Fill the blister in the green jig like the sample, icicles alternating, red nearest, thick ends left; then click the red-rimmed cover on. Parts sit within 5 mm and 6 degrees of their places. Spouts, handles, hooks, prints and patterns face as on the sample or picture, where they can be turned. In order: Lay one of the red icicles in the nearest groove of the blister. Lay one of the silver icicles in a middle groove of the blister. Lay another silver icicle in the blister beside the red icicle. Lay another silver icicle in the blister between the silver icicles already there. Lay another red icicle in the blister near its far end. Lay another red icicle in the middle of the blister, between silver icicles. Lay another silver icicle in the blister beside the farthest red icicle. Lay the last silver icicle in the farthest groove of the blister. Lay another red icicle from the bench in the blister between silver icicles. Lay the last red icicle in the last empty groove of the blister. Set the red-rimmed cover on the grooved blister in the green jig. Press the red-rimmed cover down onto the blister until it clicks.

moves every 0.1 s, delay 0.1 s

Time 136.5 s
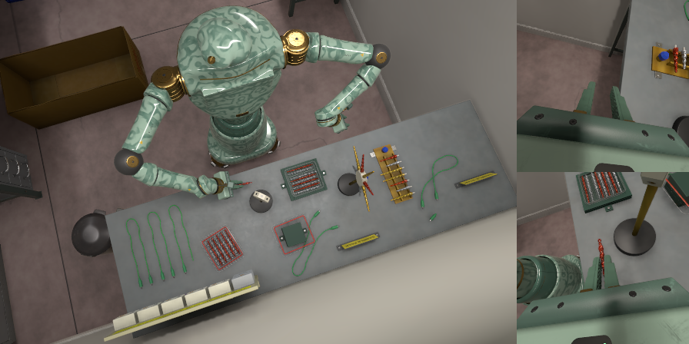C579 R484847300567572515521500402007e394761307 L605847374561577519530500405029e615770410

hold
R503500505
R507500510500500501500
R514500519
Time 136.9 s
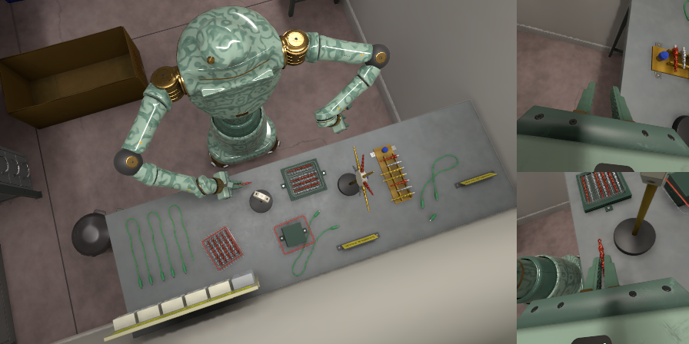C579 R485847301567572515521500402007e395760306 L605847374561577519530500405029e615770410

R521500526499499502500
R529501530499498502500
R535501530499498502500
R540501527500499502500
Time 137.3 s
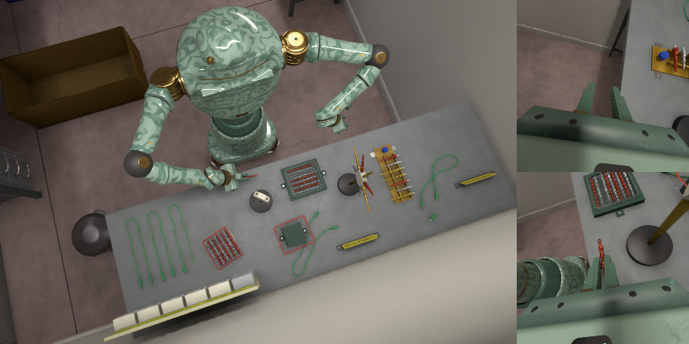C579 R495847311565574515523500403007e413753303 L605847374561577519530500405029e615770410

R544500523500499502500
R547499519
R548499518499498500500
R548500518499498500500
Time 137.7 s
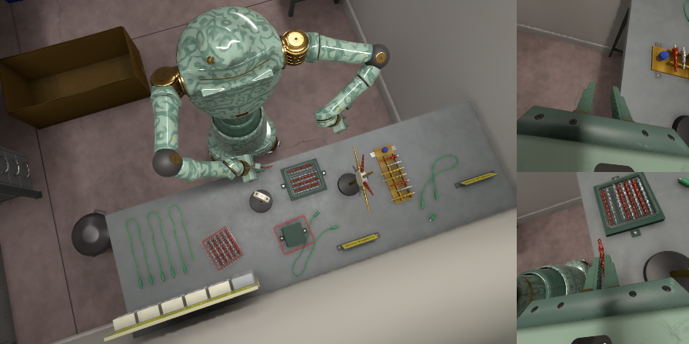C579 R512848319563576516524500403007e432750304 L605847374561577519530500405029e615770410

R547500517
R547500512500499500500
R547500506500499500500
R547501497500499499500
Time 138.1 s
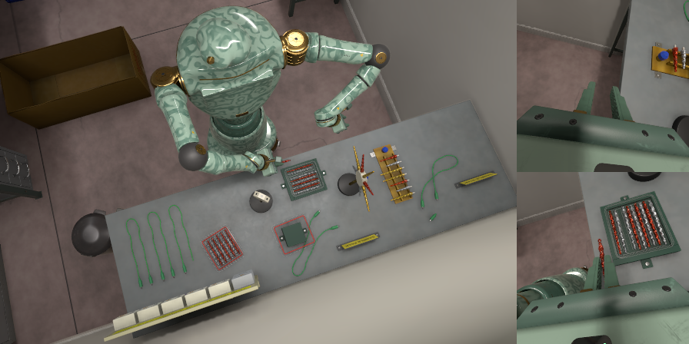C579 R535848325562576517527500404007e455752310 L605847374561577519530500405029e615770410

R545502489500499499500
R540502484500499498500
R534502482500499498500
R523502485500499498500
